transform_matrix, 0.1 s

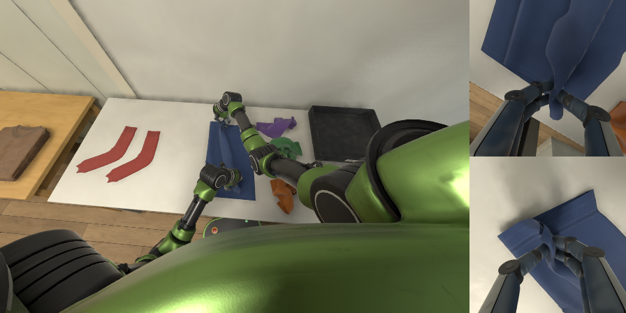R 694 -99 65, 0 0 -100, -65 -76 0, 1, tips 0 -4 145, 12 14 147, -12 14 147. L 300 -57 89, -1 1 -100, 22 -97 -1, 0, tips 0 17 144, 12 2 145, -12 1 144. Base. Camera 94 -16 845, 42 -11 -90, -26 -97 0
right matrix: 0.760 -0.650 -0.004 0.694 -0.650 -0.760 0.002 -0.099 -0.004 0.001 -1.000 0.065; gripper: 0.001; thumb: 0.000 -0.004 0.145; index: 0.012 0.014 0.147; middle: -0.012 0.014 0.147
left matrix: 0.975 0.224 -0.010 0.300 0.224 -0.975 0.011 -0.057 -0.007 -0.013 -1.000 0.089; gripper: 0.000; thumb: 0.000 0.017 0.144; index: 0.012 0.002 0.145; middle: -0.012 0.001 0.144
base: 0.000 0.000 0.000

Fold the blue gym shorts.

right matrix: 0.760 -0.649 -0.003 0.690 -0.649 -0.760 0.002 -0.105 -0.003 0.001 -1.000 0.055; gripper: 0.000; thumb: 0.000 0.019 0.131; index: 0.012 -0.005 0.138; middle: -0.012 -0.008 0.138
left matrix: 0.981 0.195 -0.004 0.297 0.195 -0.981 0.003 -0.069 -0.003 -0.003 -1.000 0.067; thumb: 0.000 -0.003 0.134; index: 0.012 0.017 0.136; middle: -0.012 0.013 0.138
